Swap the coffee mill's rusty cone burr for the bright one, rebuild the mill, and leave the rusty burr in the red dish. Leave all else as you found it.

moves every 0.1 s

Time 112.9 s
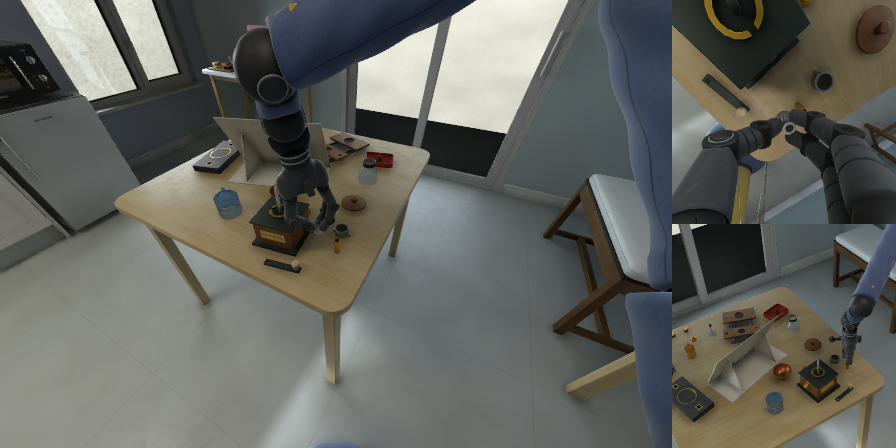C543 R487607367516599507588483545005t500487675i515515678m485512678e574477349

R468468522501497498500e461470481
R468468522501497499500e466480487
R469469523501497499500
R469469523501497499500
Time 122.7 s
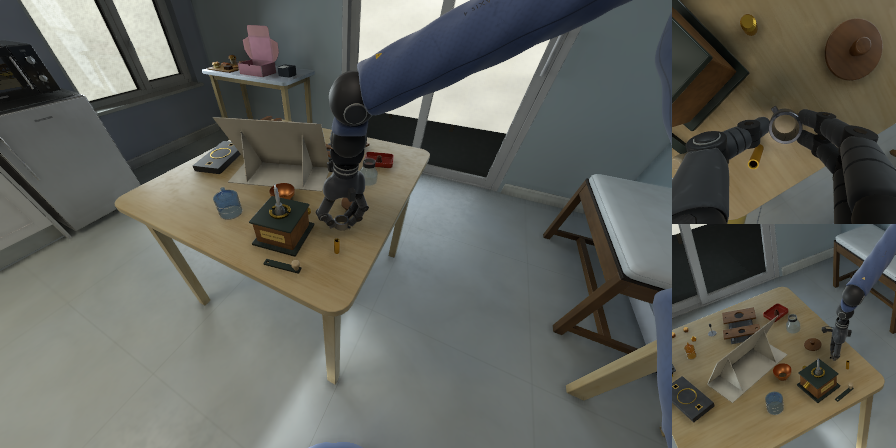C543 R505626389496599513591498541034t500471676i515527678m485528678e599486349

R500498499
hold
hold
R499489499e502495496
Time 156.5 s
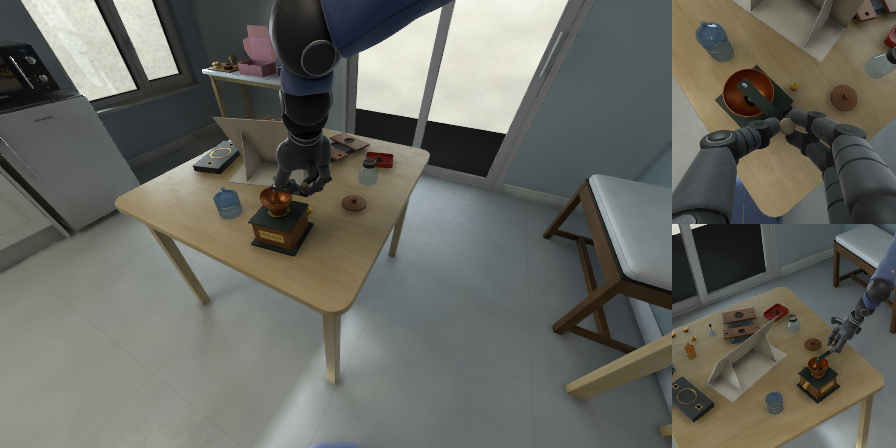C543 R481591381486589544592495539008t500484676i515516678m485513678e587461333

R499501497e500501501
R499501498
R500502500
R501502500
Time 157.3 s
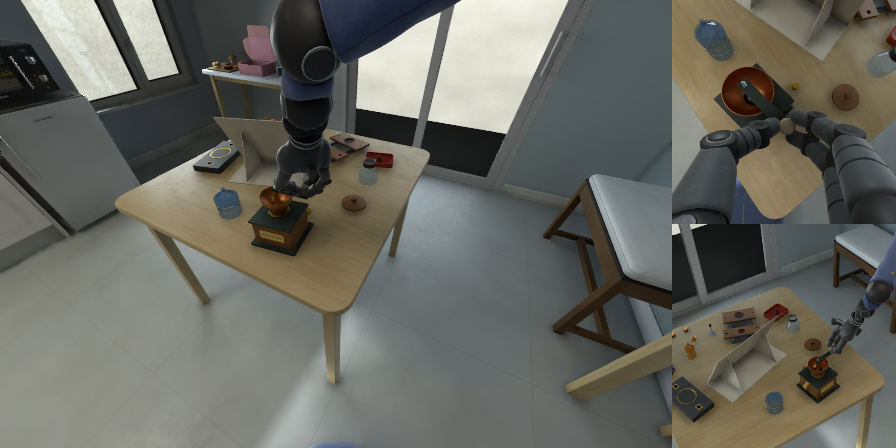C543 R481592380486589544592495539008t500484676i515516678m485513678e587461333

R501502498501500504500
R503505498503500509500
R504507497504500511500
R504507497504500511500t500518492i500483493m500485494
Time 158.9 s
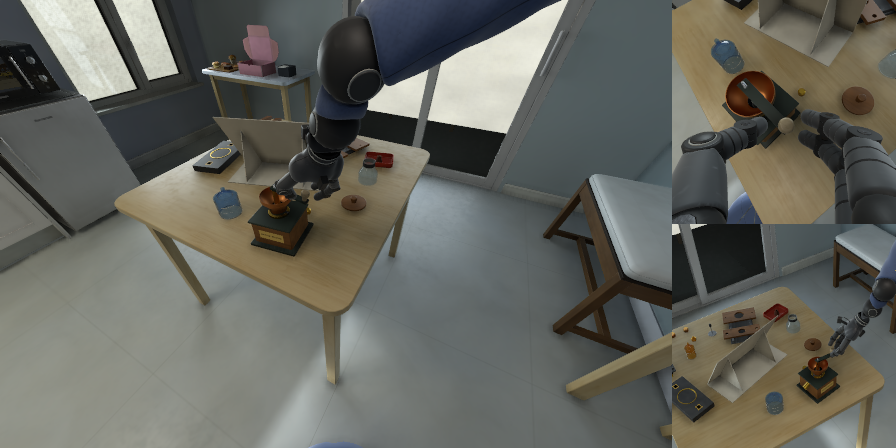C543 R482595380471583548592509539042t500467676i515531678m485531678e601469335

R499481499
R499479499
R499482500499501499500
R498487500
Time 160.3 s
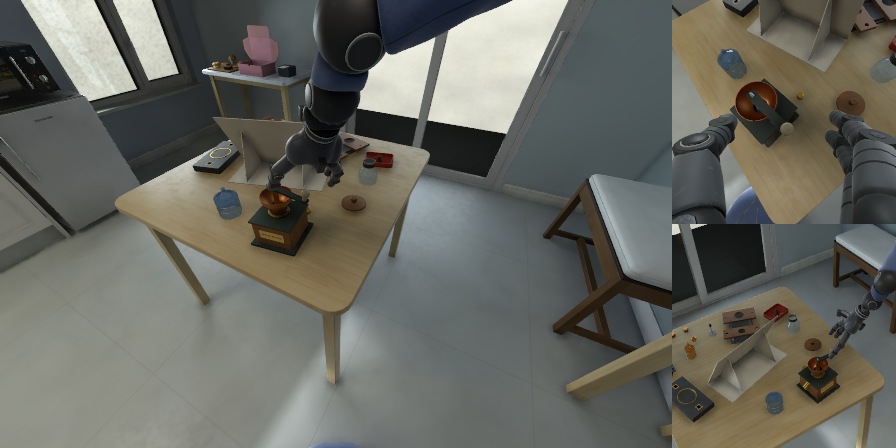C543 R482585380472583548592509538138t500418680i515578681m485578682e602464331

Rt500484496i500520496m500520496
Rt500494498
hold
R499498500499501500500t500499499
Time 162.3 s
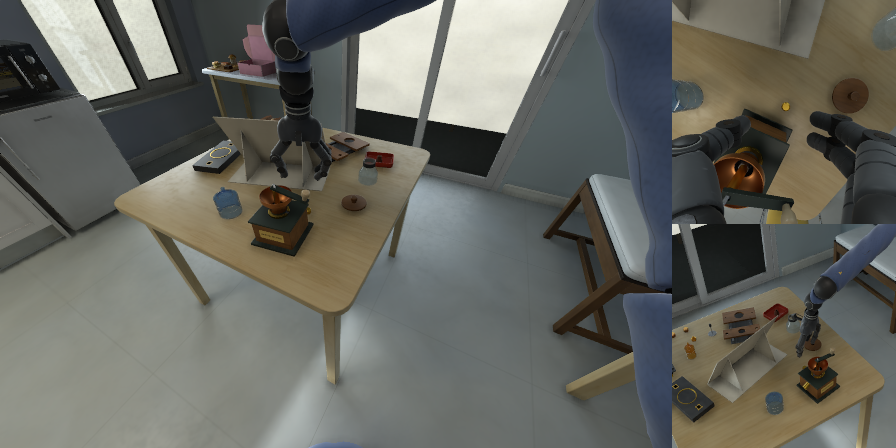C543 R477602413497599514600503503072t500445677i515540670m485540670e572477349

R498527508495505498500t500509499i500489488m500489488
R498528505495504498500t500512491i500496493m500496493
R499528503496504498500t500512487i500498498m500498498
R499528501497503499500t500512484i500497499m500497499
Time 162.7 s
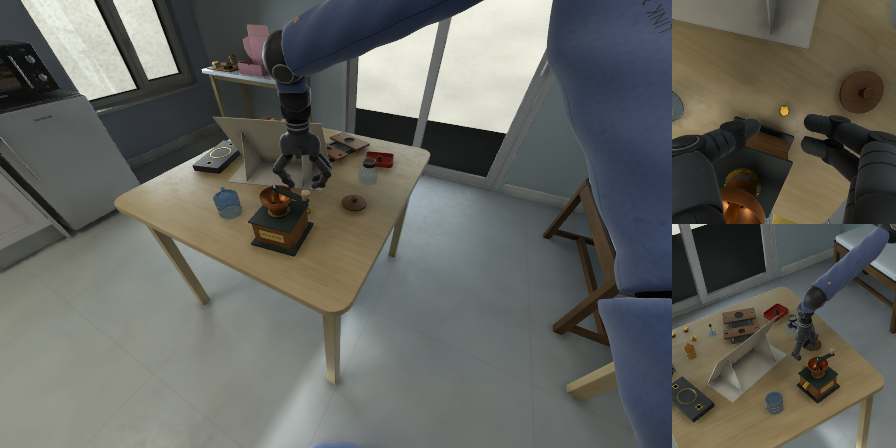C543 R477615415500600507600500496050t500460667i515532660m485532660e566486355

R499529500497503499500t500511489i500497500m500497500e490519511
R499529499497503499500t500505499i500498499m500498499
R498529499497503499500t500504503i500493498m500493498
R499528500497503498500t500498501i500499500m500499500
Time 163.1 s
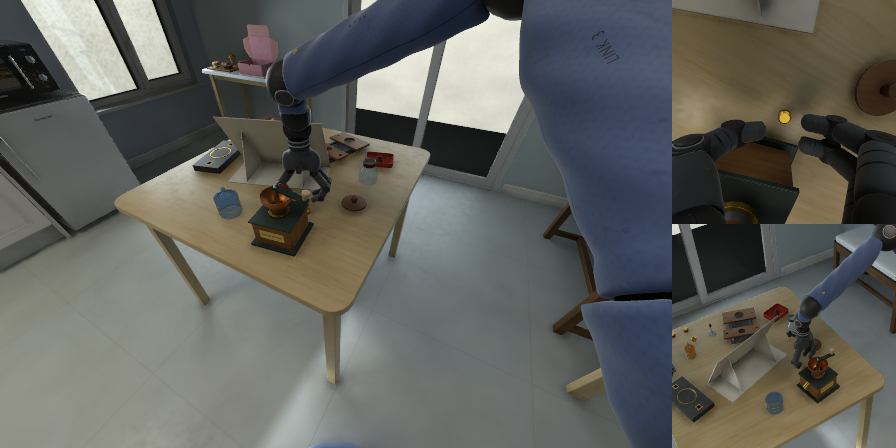C543 R477628415502600501600498492037t500468662i515527659m485527659e562494359

R500523499498502499500t500500497m500501501
R499516499499501499500t500502496i500503501m500503501
R500508499
Rt500502499
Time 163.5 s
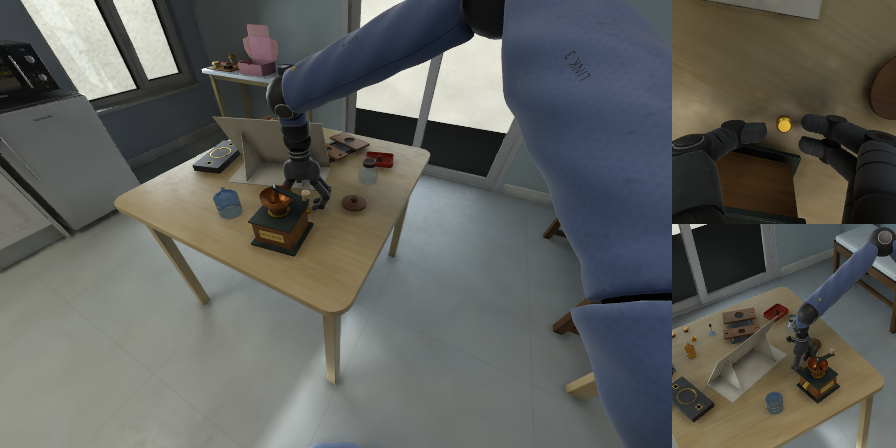C543 R477635415504600499599496490038t500469659i515529660m485529660e559499362

R499498499500501500500
R499498499
R499499499500500500500
R499500499
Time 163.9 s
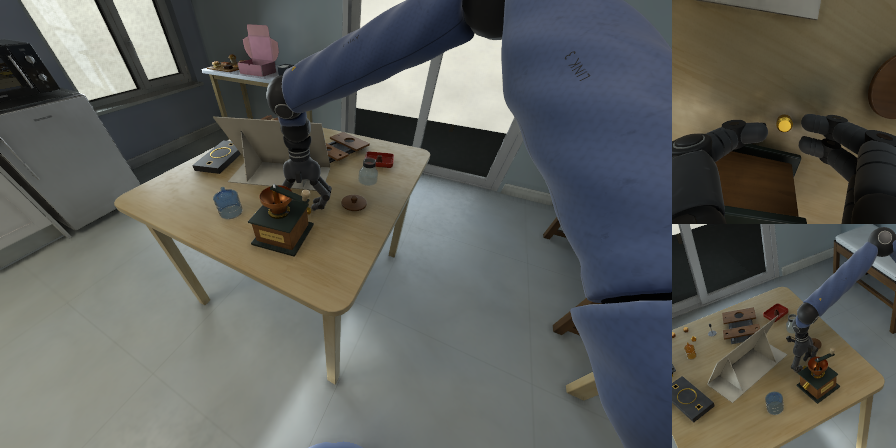C543 R477634415504600499599496489038t500469658i515529660m485529660e559499362

R499506499t500503499i500498499m500498499
R499512499t500501500i500500501m500499500
R499514499t500503499i500498499m500497499
R500512498t500505499i500495499m500495499
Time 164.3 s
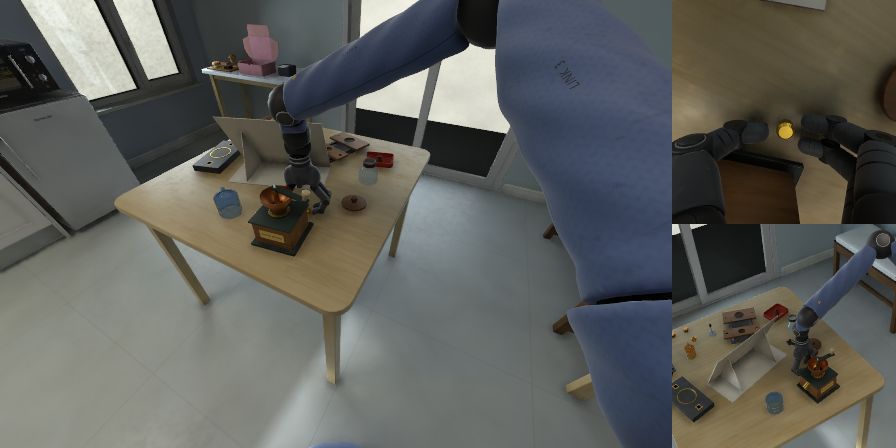C543 R477640415504600499599496490034t500471658i515528660m485528659e559502363

R500507498t500507498i500494498m500494498
Rt500498501i500500501m500501501
hold
Rt500500502i500498502m500498502
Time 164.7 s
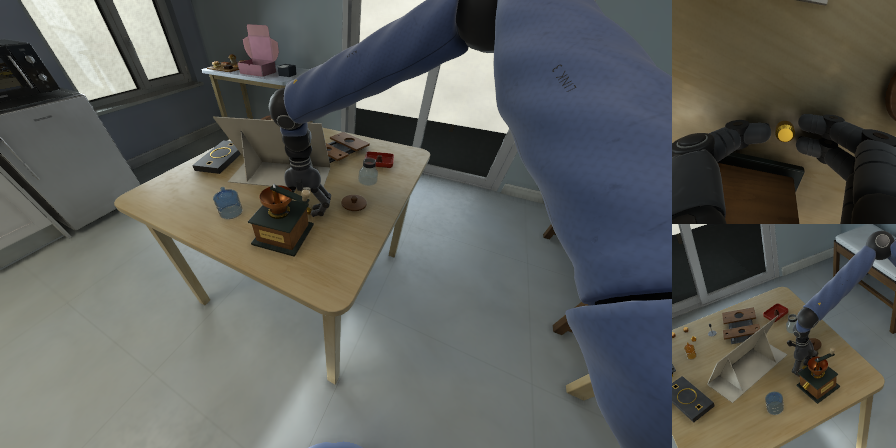C543 R477641415503600499599496490032t500472658i515526660m485527660e559504364

Rt500503501i500496500
Rt500504501i500495500m500495500
Rt500504500i500495500m500495500
Rt500503500i500495500m500495500
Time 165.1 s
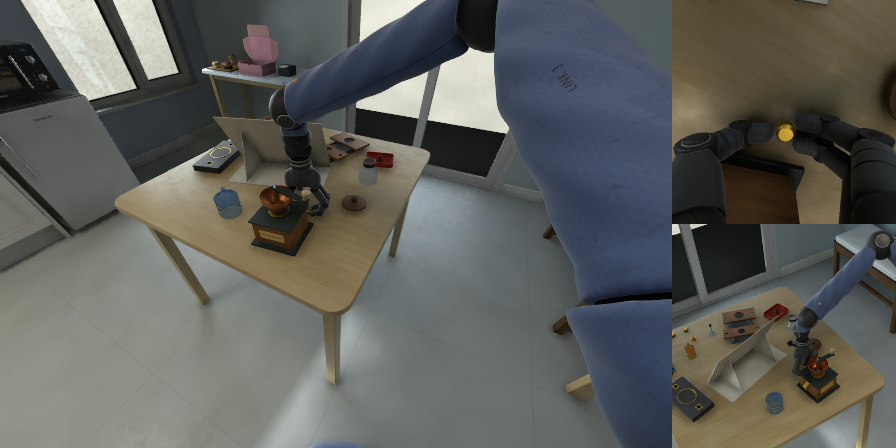C543 R477641415503600499599497490022t500477658i515521660m485521660e559504364

Rt500503500i500495500m500495500
Rt500503501i500495500m500495500
Rt500503501i500495500m500495500
Rt500500501i500495500m500495500
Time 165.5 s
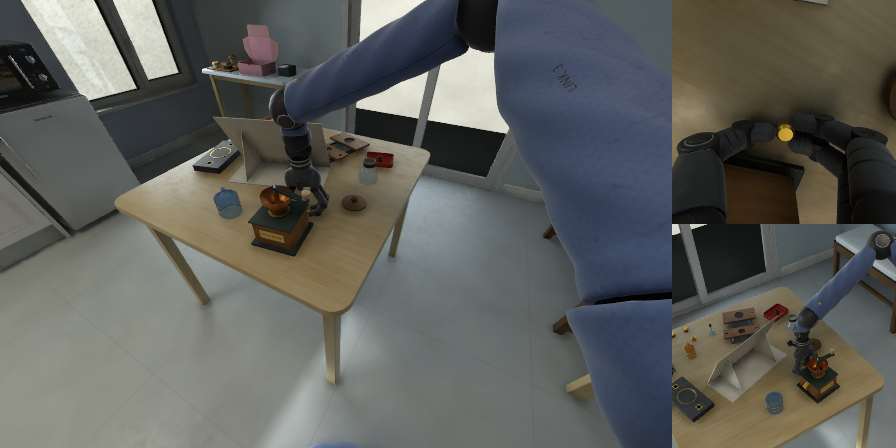C543 R477641415503600499599497490014t500479659i515516661m485515661e559504364

Rt500500499i500499499m500499499
Rt500504497i500497497m500497497
Rt500508496i500495496m500495496
R499497500t500509496i500494497m500494497
R499489499i500493497m500493497
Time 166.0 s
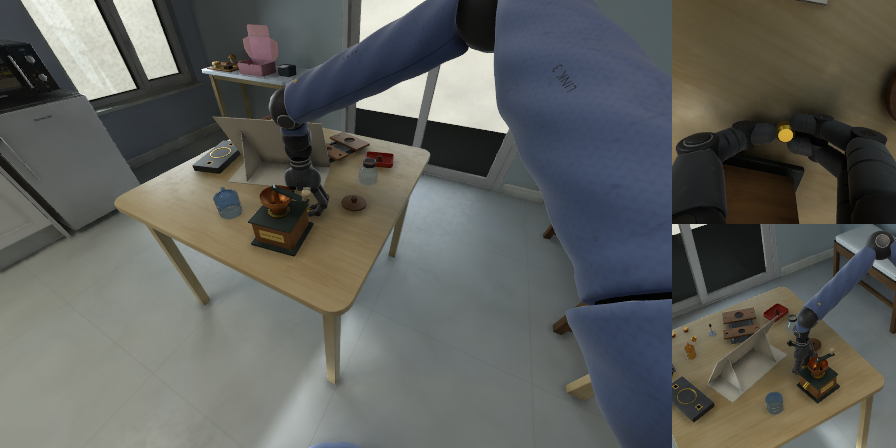C543 R477641415503600499599496490012t500480657i515515659m485515660e559503364

R499481499t500508497
R499478499
R499481499
R499489500
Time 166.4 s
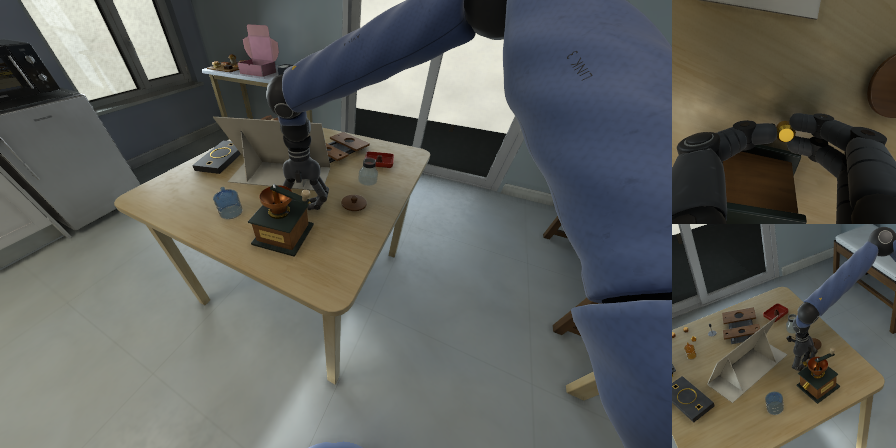C543 R477633415503600499599497490012t500481658i515516660m485515660e560499362

R500495500
hold
hold
R499490499500496500500
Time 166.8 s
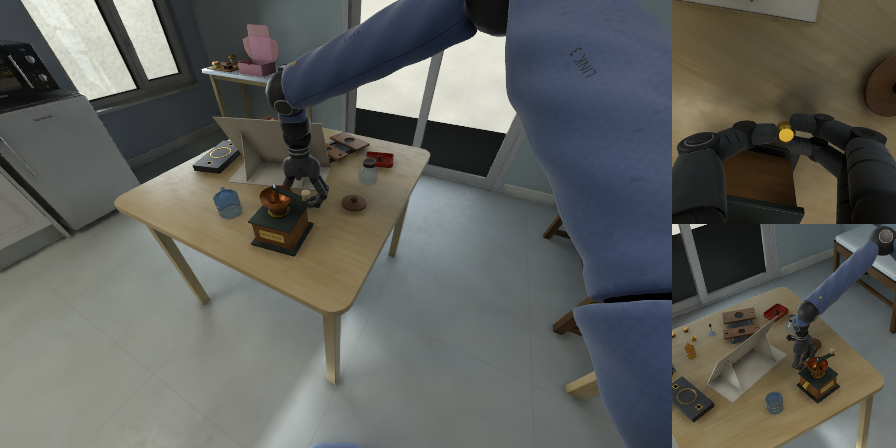C543 R477632415503600499599496490012t500481658i515516660m485515660e560498361

R499479499500492500500
R499469498501488500500
R499463497501485499500e495473486
R498461497500484499500e493472485
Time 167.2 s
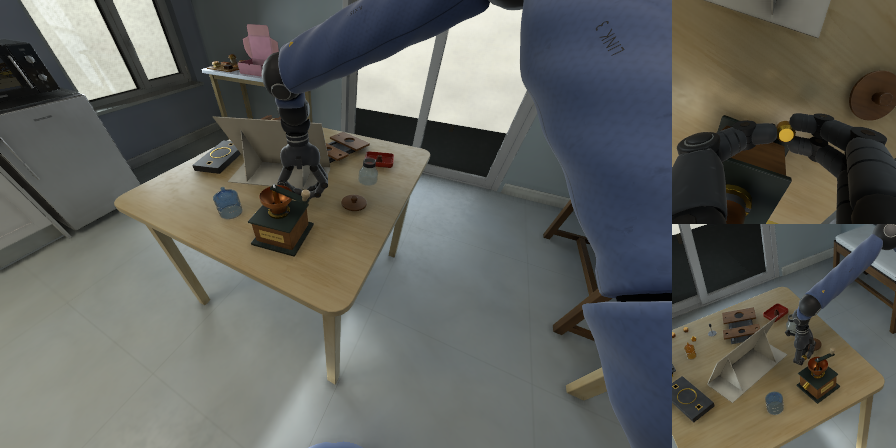C543 R477623414503600500600497504012t500481658i515516660m485515660e560489357

R496462496500483499500e494475485
R496466495500482500500e495477486
R496470493500482500500
R495473492500483499500
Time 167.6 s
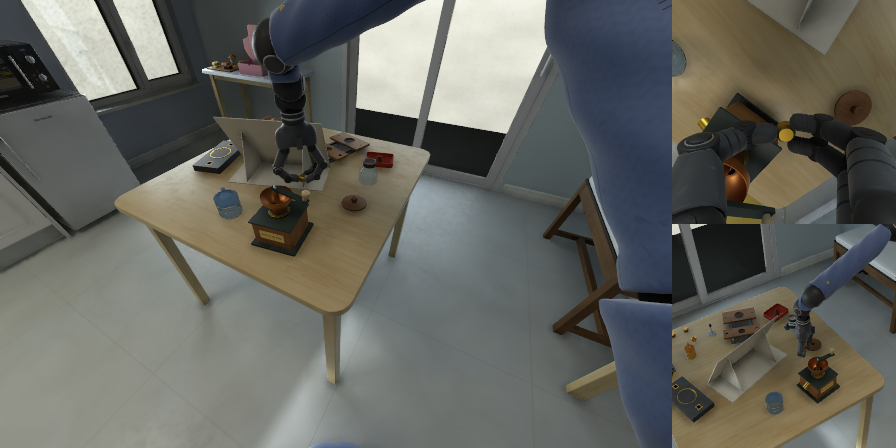C543 R476606413503600502594496533012t500481658i515516660m485515660e558477350

R495476491500483499500
R494478491500482499500
R494481489500482500500
R493484488500483500500
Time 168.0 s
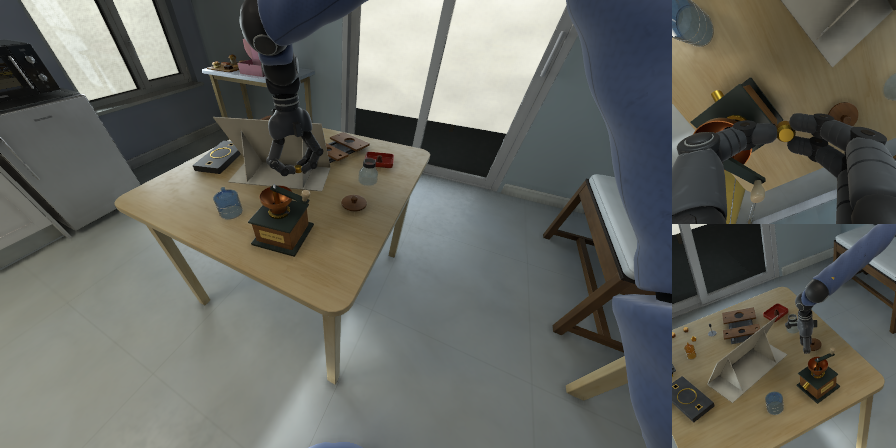C543 R474597409504600503582495557012t500481658i515516660m485515660e556469344

R493487487500483499500
R491490487501483499500
R490493486501482500500
R491495484500482500500
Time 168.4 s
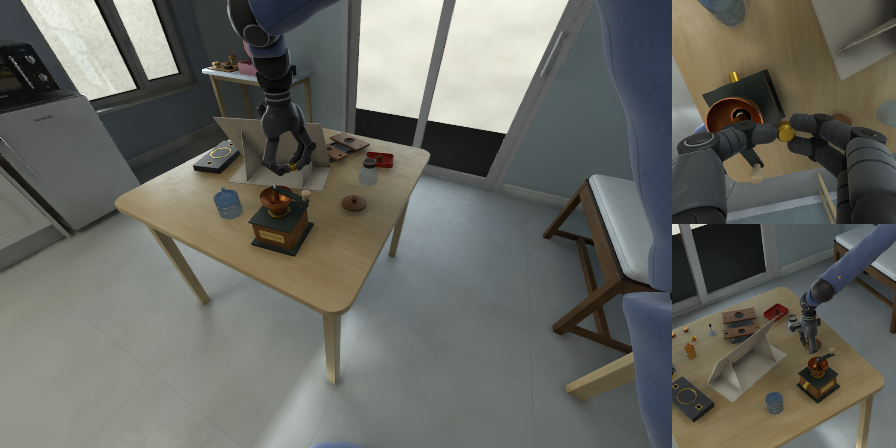C543 R471593405504600505567494574012t500481658i515516660m485515660e555464339

R491496484500483500500
R490498483500483500500
R490498483500483500500
R490499483500482499500t500507497i500492496m500492496
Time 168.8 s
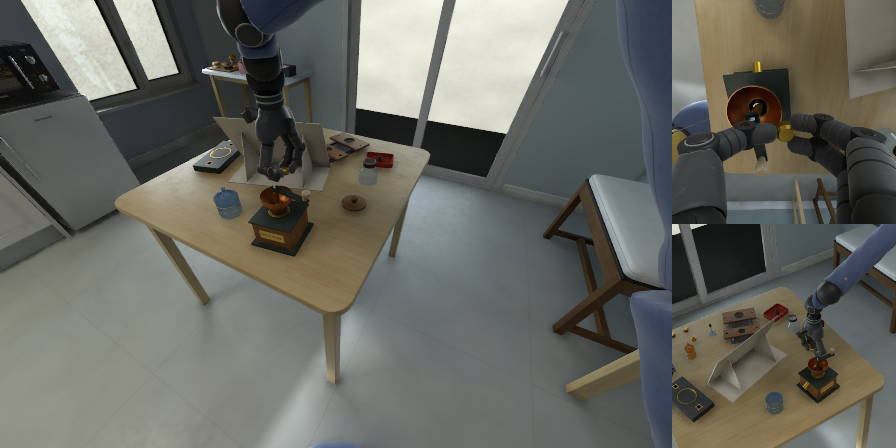C543 R467592398502600506545494589012t500481658i515516660m485515660e553460336

R490499484500482499500
R490499484500483500500
R492498485500485500500
R493498488500488500500
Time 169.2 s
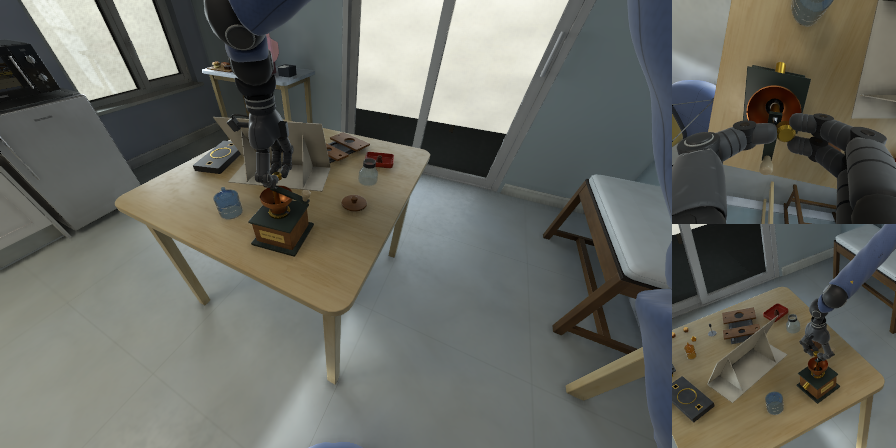C543 R463592390501600507517493598012t500481658i515515660m485515660e551457333

R495499491500491500500
R497499495
R498498498500499500500
hold
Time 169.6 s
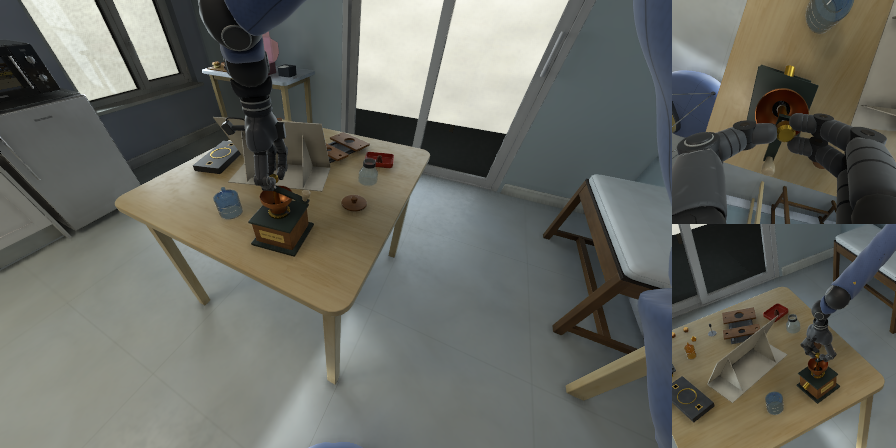C543 R461592388501600507509493599012t500481658i515515660m485515660e550456332

R499499499
hold
R499503499e497501501
R499506498e496503502
R498507498501500500500
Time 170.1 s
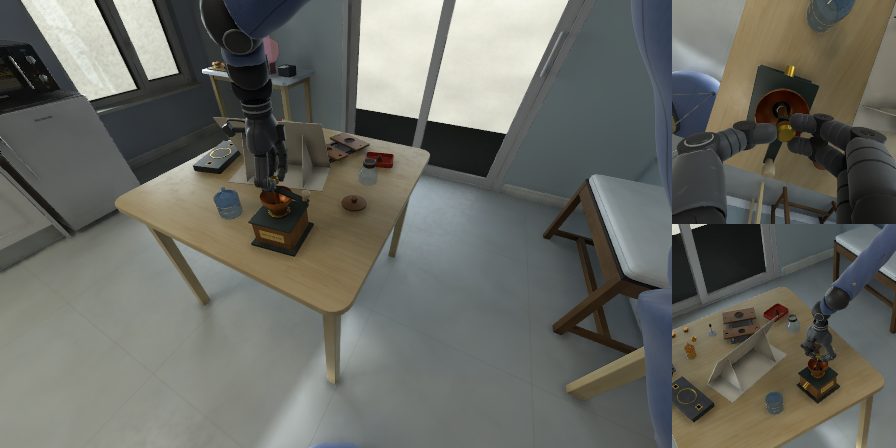C543 R461594388501600507509493599012t500481658i515515660m485515660e550456332

R499506499
R499504499
hold
R499501499
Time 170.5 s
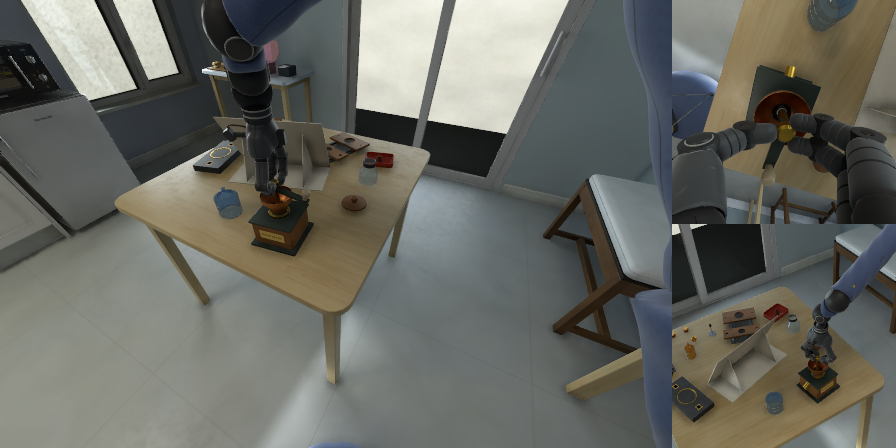C543 R461596388501600508509492599012t500481658i515516660m485515660e549457333

R499501499500504500500
R499501499500522500500
R499500499500542500500
R499500499500551500500
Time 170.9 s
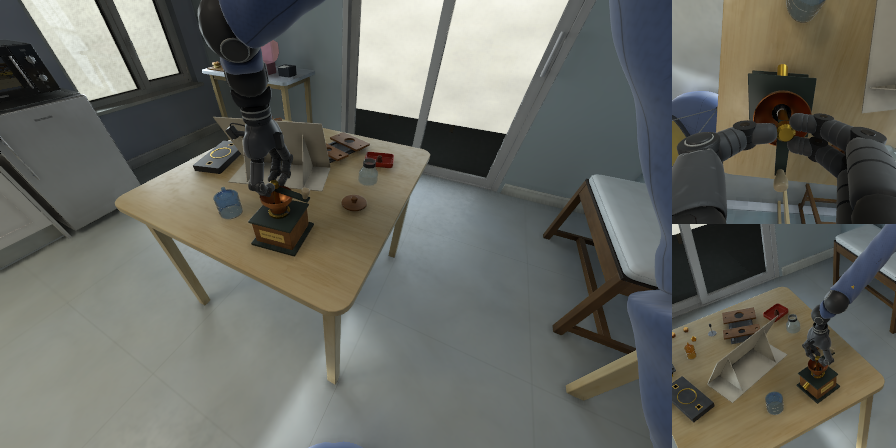C543 R461597388503600507540492591012t500481658i515516660m485515660e550460336

R499499499500553500500
R499499499500553500500
R499499500500554500500e499520517
R500499500500553500500
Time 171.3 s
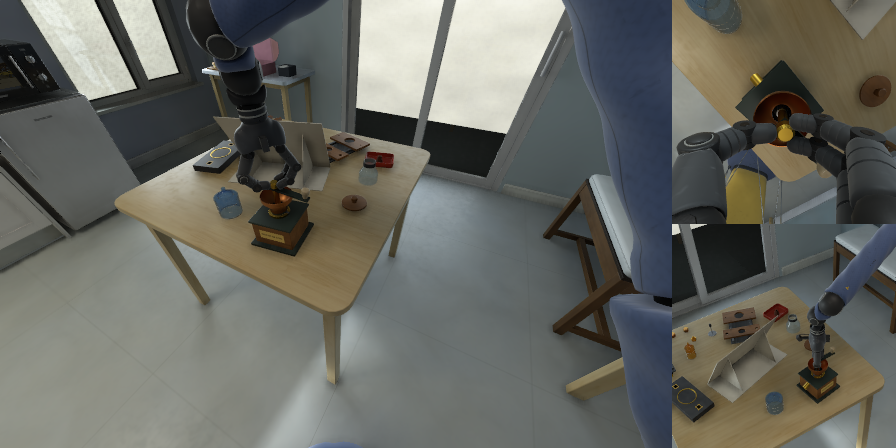C543 R461597388507600503594492534012t500481658i515515660m485515660e550468342

R500498500500553500500
R500498500499553500500
R500498500500552500500e508521516
R500498500500551500500
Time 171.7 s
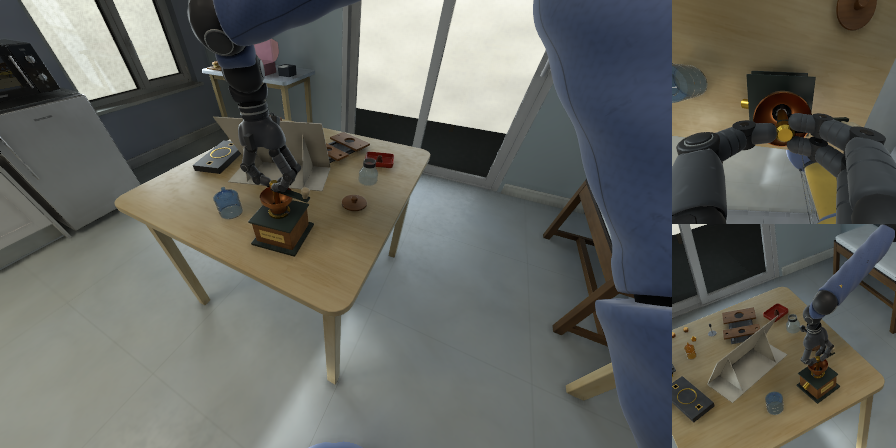C543 R461597388507600497590492457012t500480658i515514660m485515660e554477349

R500498499500550500500
R500498499500549500500e513521513
R500498499500549500500
R500498499500548500500
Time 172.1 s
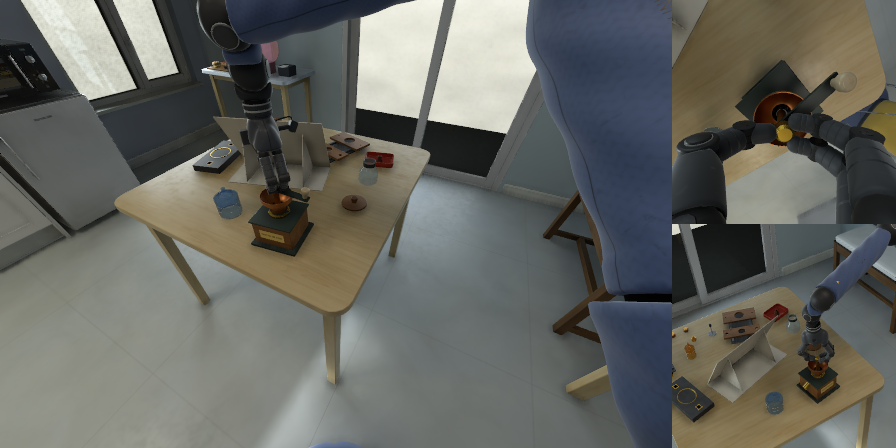C543 R461597388503600493536492407012t500480658i515514660m485515660e560486355

R500498499500548500500e515520511
R500498499500548500500
R500498499500547500500
R500498499500547500500e514517508
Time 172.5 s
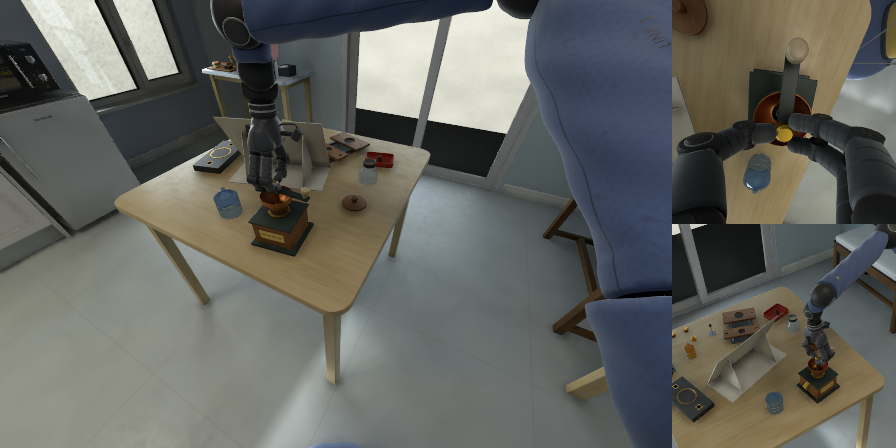C543 R461597388497600493466492406012t500480658i515514660m485515661e566494359

R500498499500546500500
R500498499500547500500
R500498498500547500500e510514505
R499498498500547500500
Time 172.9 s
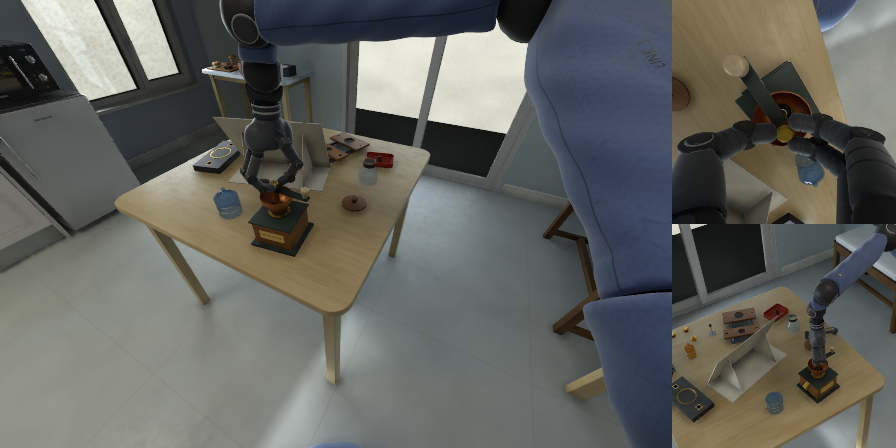C543 R461597388493600496413492451012t500481658i515514660m485516661e572500362

R499498498500545500500t500507497m500491495e505499499
R499498498500543500500e503492496
R499498498500542500500
R499498498500541500500
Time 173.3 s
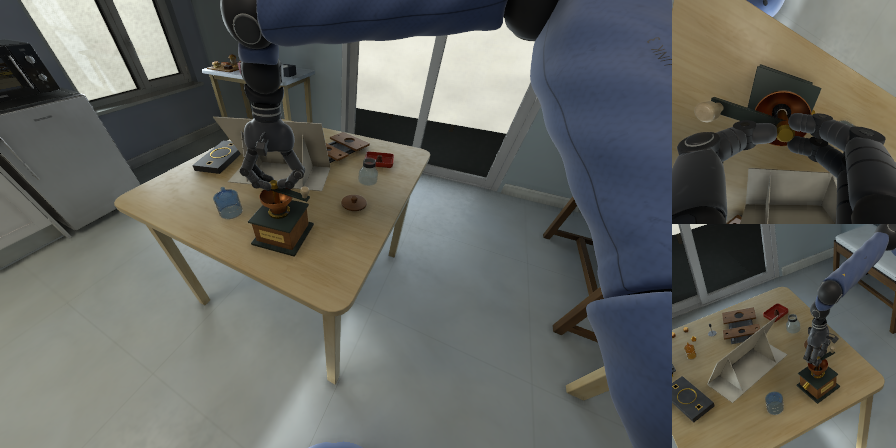C543 R461596388492600501401492515012t500481658i515514660m485515661e573500362

R499498498500541500500e497499500
R499498498500542500500e494486495
R499498498500544500500
R499498499500546500500e493503502
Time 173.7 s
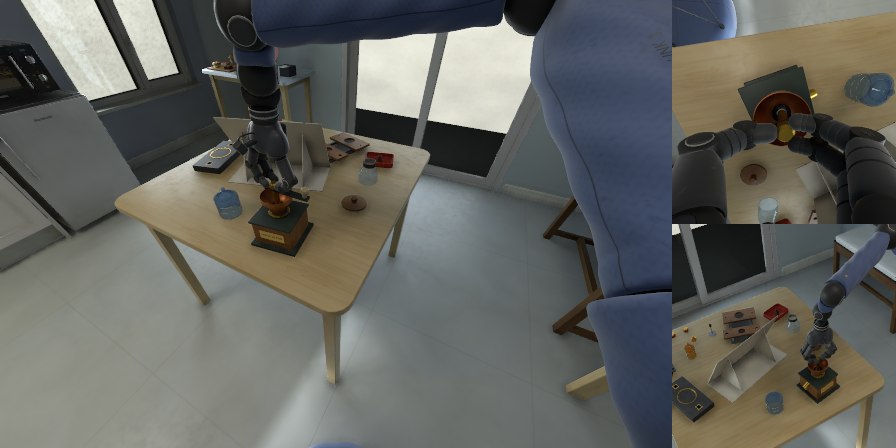C543 R461597388494600505424492565012t500481658i515515660m485516661e572498361

R499498499500540500500t500503499i500496498m500495497e492499500
R499498499500529500500t500500499i500499500m500499500e492489495
R499498499500517500500t500498500i500502500m500502500e494488495
Rt500497500i500503500m500503500
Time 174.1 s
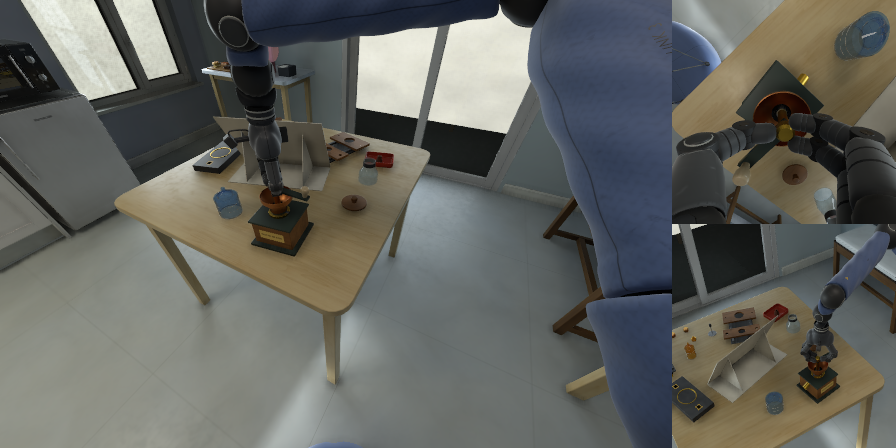C543 R461596388497600507469492595014t500480658i515515661m485516661e569495360

Rt500496500i500504500m500504500
Rt500493500i500509500m500508500
Rt500496500i500509499m500507499
R499499499500497500500t500498500i500506499e499497498
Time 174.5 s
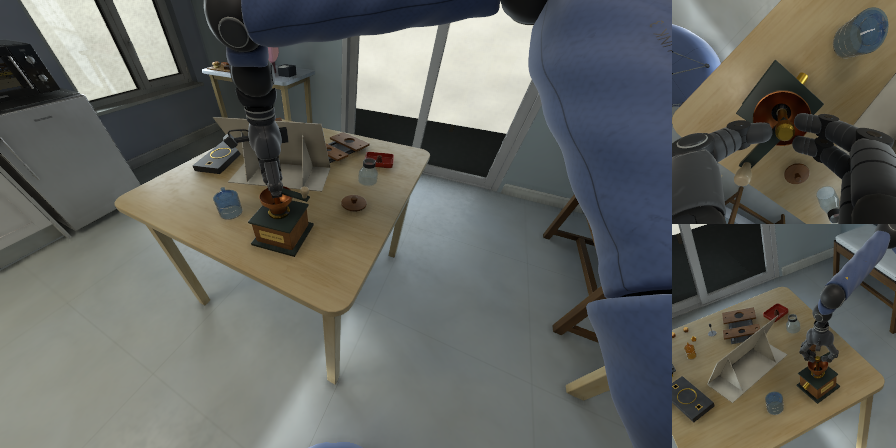C543 R461597388497600507470492595027t500474659i515523660m485523661e569495360

R499499499498482498500i500502500m500501499e493481490
R500499498495466497500e488478489
R499497499495457497500
R500499500498454498500
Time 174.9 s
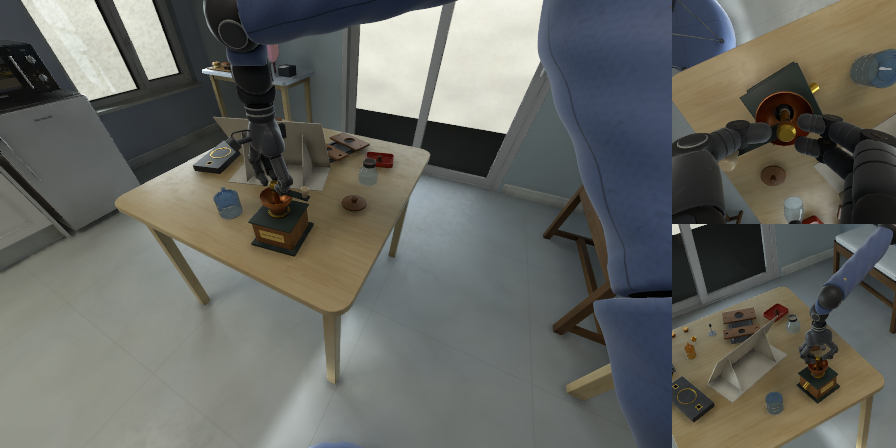C543 R461596388499600501432499574029t500474659i515525660m485524660e565487356

R500499500500452499500e494488493
R500499499500451500500
R499498499500451500500e494485491
R499499500500453500500
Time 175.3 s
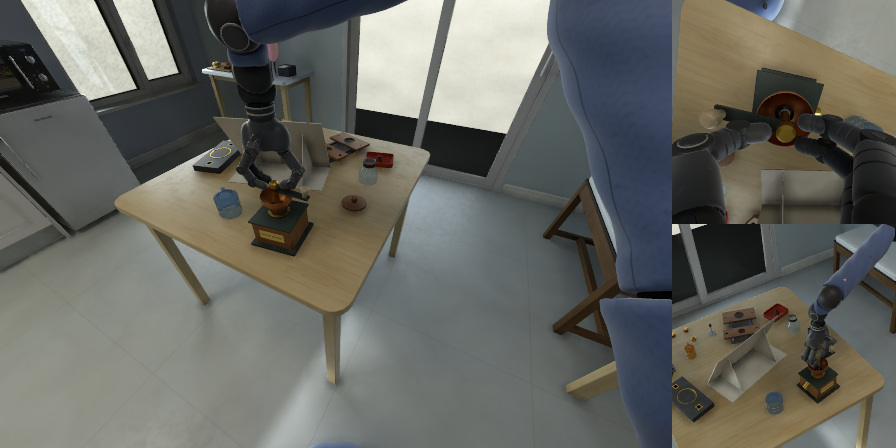C543 R461596388499600500400499509029t500474659i515525660m485524660e563481352

R499498500500456500500
R500499500500458500500e496495497
R499499500501456500500
R498499499501452500500
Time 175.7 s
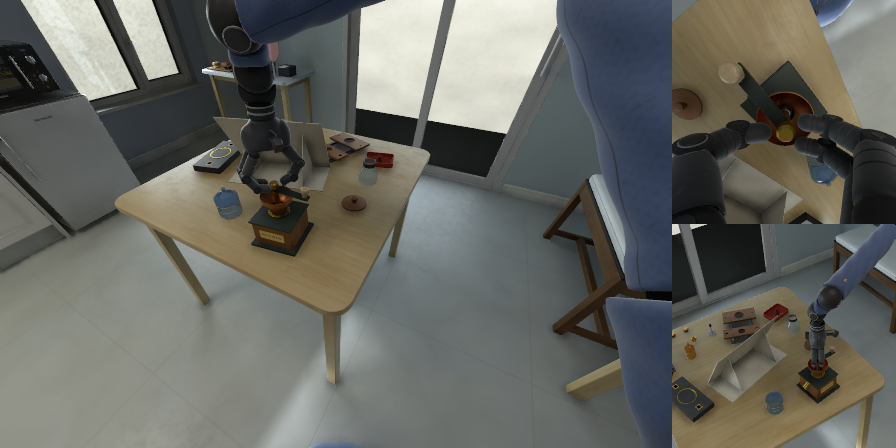C543 R462596388499600499412499453029t500474659i515525660m485524660e561476349

R499499499500450500500e490486490
R499498499500450500500
R499498499500449500500
R498499499501449500500e487485487
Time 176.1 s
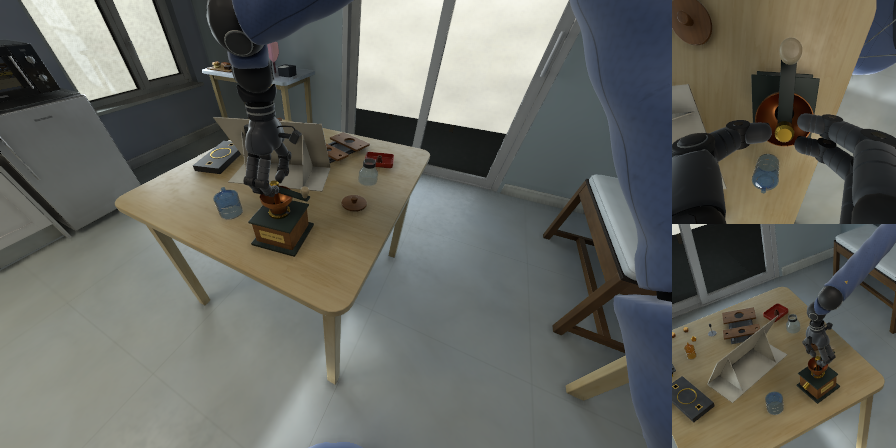C543 R461596389500600499477499403029t500474659i515525660m485524660e557469344

R498500499501449500500
R499498499500450500500
R499498499500450500500e486485486
R499499499500449500500
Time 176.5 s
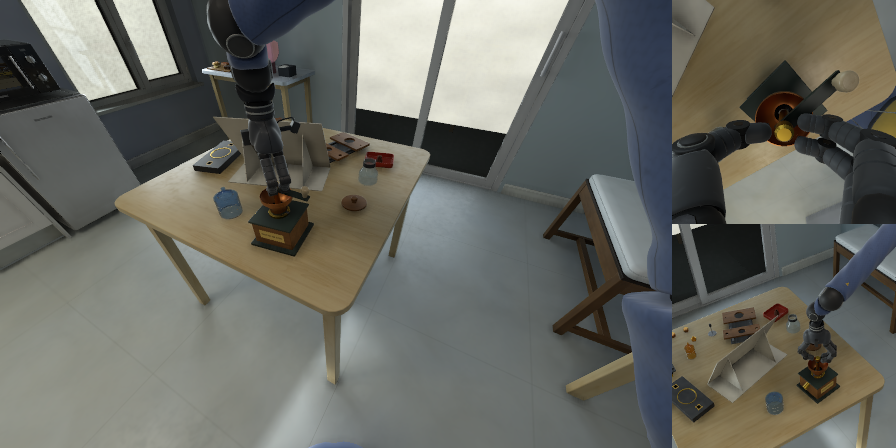C543 R461596389500600499542499409029t500474659i515525660m485524660e551462337

R499499498501448500500
R499499498500447500500e484486484
R499498499500447500500
R499498498500447500500
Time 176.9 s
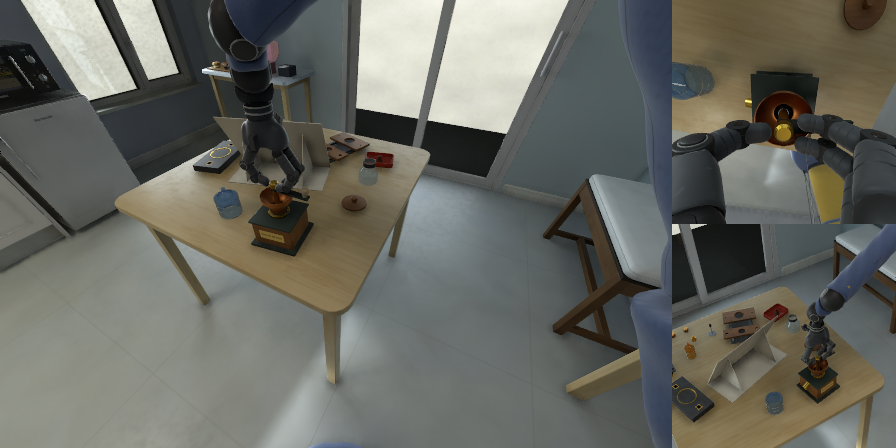C543 R461596388501600500597499476029t500474659i515525660m485524660e544455330

R499499498500447501500e483487483
R500499499500447501500
R500499498500447500500
R500499498500448500500
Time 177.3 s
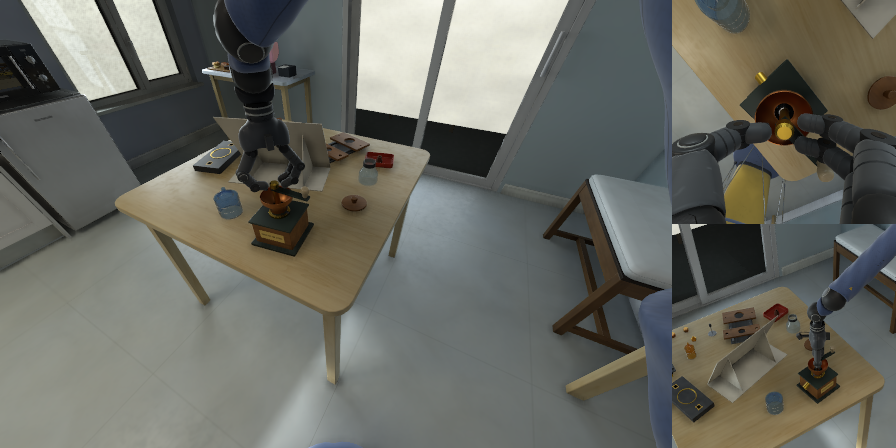C543 R461597388501600500584499554028t500474659i515525660m485524660e536449321

R499498498500448500500
R499499499500447501500e479493483
R500499499501455501500t500506500i500495500m500495500e485495488
R500499499501469500500e498500500
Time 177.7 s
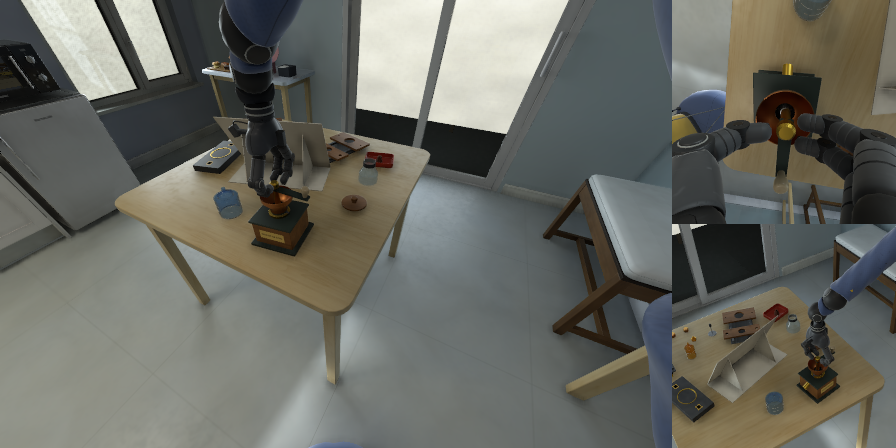C543 R461597388500600500524499597027t500475659i515524660m485524660e528446314

R500498500500483500500i500495500m500495500
Rt500503500i500495500m500495500
R500499499500499500500t500502500i500495500m500495500
Rt500498500i500495500m500495500
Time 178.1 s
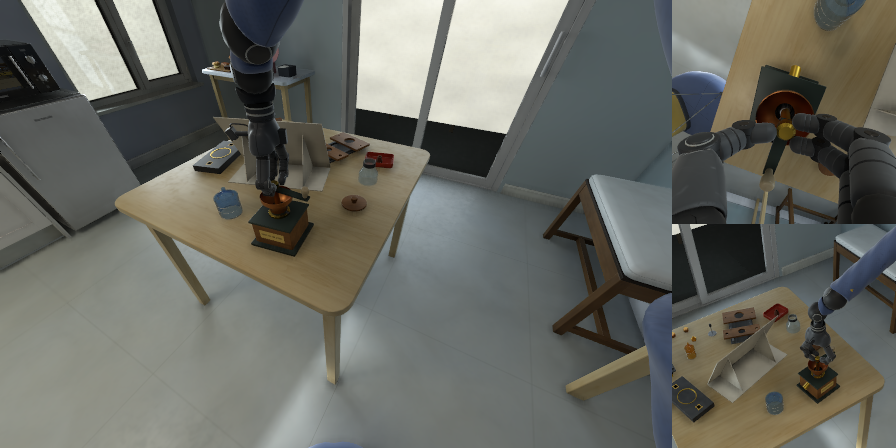C543 R461597388500600500509500600016t500480659i515518661m485517660e529446314

Rt500497500i500500499m500495500
R499499499500512500500i500500499m500499500
R499499499500533500500t500504499i500496498m500498499
R499499499500548500500t500508496i500493497m500496497
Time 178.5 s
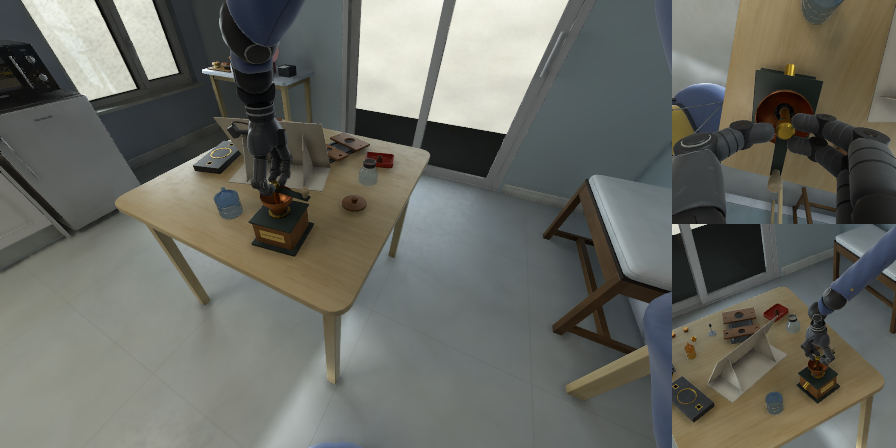C543 R461596388500600500523500597017t500477659i515518660m485515660e532447317

R499500499500553500500t500511495i500491496m500494496
R499499499500553500500t500508496
R498499499500553500500t500508497m500494498
R499499500500553499500i500491496
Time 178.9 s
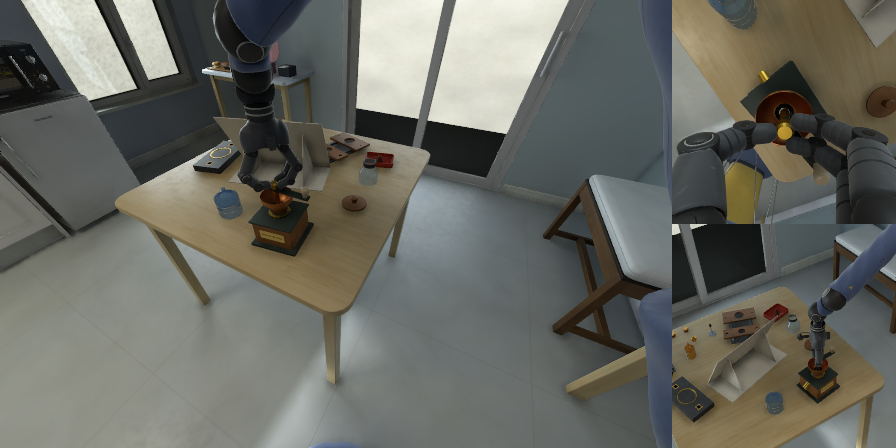C543 R461596388500600500590500544012t500481658i515517660m485513659e541452326

R499499500500553500500e514516520
R499500500500553500500t500508496m500495497
R500500500500553500500
R500500500500553500500e514519520
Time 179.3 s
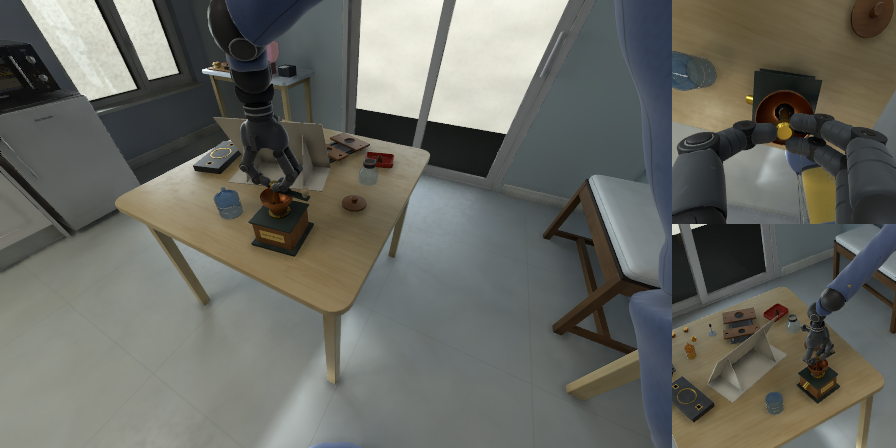C543 R461596388500600500597500475011t500481658i515516660m485513660e548458334

R500500500500553500500
R500500500500552500500e513519518
R501500500500551500500
R501500500500551500500e512519516
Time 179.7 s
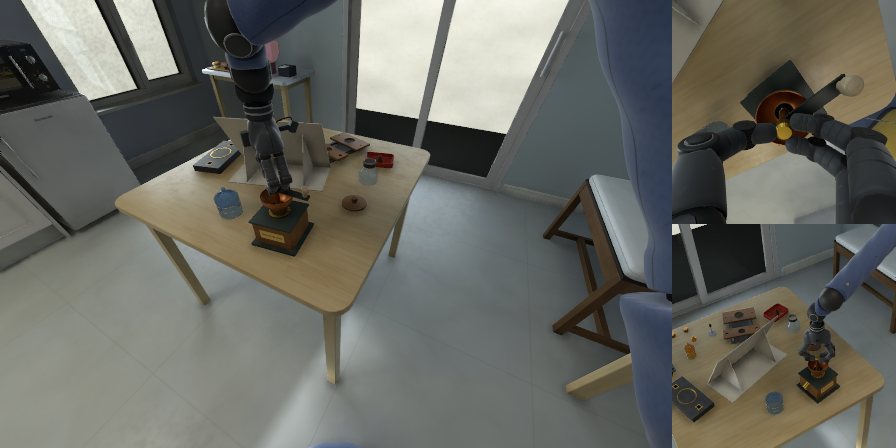C543 R461596388500600500550500414012t500481658i515516660m485513660e554466341

R501500500500550500500
R502500499500550500500e512519515
R502500499500551501500
R502500499500551500500e511519514
